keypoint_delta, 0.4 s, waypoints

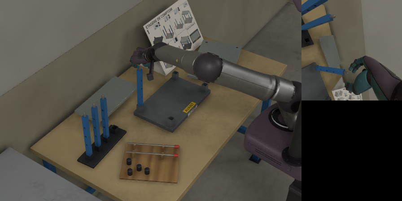R -35 1226 1738, 19 78 59, -95 1 30, 36, tips 15 21 125, 24 72 125, 6 72 126, -9 40 66, -21 39 60. Base. Camera 1564, 0 63 77, 100 0 0

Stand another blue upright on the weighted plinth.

R473481442421500532427500476t500500500m500500500r500500500l500500500 B500500500
